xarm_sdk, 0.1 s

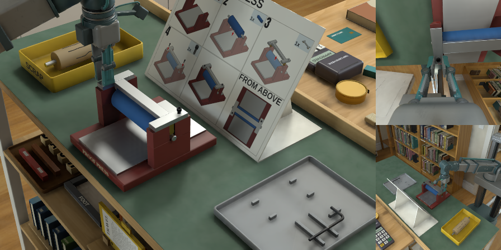R 615 -137 143, 0 0 -100, -3 -100 0, 16. Base. Camera 70 -1090 832, 50 62 -60, 78 -62 0
arm.set_servo_cartesian([614.9, -137.2, 142.7, -179.7, 0.0, -1.7])
arm.set_gripper_position(140)
base.move(0.0, 0.0, 0.0)

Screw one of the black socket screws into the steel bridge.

arm.set_servo_cartesian([615.1, -137.4, 142.8, -179.7, 0.0, 9.8])
arm.set_gripper_position(210)
base.move(0.1, 0.0, 0.0)
